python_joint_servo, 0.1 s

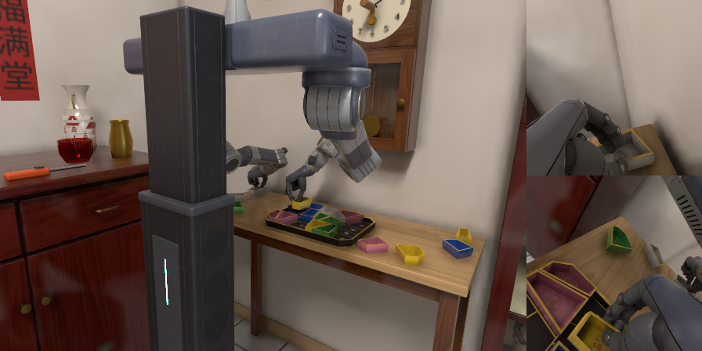R joints -14 62 -50 36 75 -72 -69, 518 148 71, 1 -2 -100, -22 97 -2, 0, tips 15 39 124, 23 53 125, 6 53 125, -10 42 56, -22 42 51. L joints 19 53 -40 30 -25 -69 124, 679 452 49, 43 25 -87, 16 -97 -20, 12, tips 15 -34 124, 24 -60 125, 6 -60 126, -10 -41 66, -22 -40 59. Torso joints 597. Base. Camera -550 -532 452, 77 60 -22, 62 -79 1
right.servo_j([-0.248, 1.079, -0.869, 0.622, 1.311, -1.248, -1.198])
right.gripper.move(0.000)
right.move_thumb(0.015, 0.039, 0.124)
right.move_index(0.023, 0.053, 0.125)
right.move_middle(0.006, 0.053, 0.125)
right.move_ring(-0.010, 0.042, 0.056)
right.move_little(-0.022, 0.042, 0.051)
left.servo_j([0.336, 0.932, -0.691, 0.528, -0.444, -1.201, 2.158])
left.gripper.move(0.012)
left.move_thumb(0.015, -0.034, 0.124)
left.move_index(0.024, -0.060, 0.125)
left.move_middle(0.006, -0.060, 0.126)
left.move_ring(-0.010, -0.041, 0.066)
left.move_little(-0.022, -0.040, 0.059)
torso.move(0.597)
base.move(0.000, 0.000, 0.000)

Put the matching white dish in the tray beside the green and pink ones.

right.servo_j([-0.297, 1.106, -0.837, 0.493, 1.360, -1.273, -1.293])
right.move_thumb(0.016, 0.052, 0.119)
right.move_index(0.022, 0.047, 0.123)
right.move_middle(0.006, 0.047, 0.122)
right.move_ring(-0.010, 0.042, 0.057)
left.servo_j([0.332, 0.931, -0.692, 0.512, -0.446, -1.190, 2.169])
left.gripper.move(0.011)
left.move_thumb(0.015, -0.033, 0.124)
left.move_little(-0.021, -0.040, 0.059)
